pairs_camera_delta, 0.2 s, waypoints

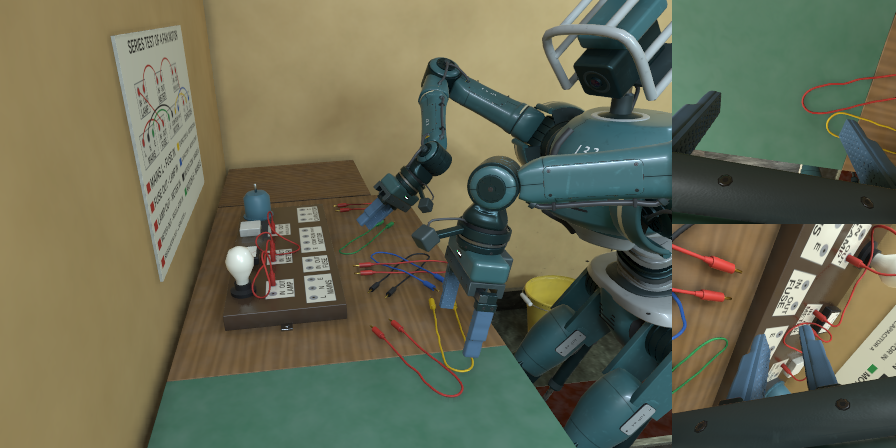R 71 -6 1212, -70 66 27, -53 -22 -82, 28. L 174 139 741, -14 92 37, -7 -39 92, 110. Base. Camera 595, -5 -92 -38

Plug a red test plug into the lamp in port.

R: position x=+16 y=+2 z=+9 rotation rx=+8.2 ry=-5.7 rz=-2.8 | L: position x=+0 y=+1 z=+0 | base forward=+0 left=+0 turn_left=+0.0
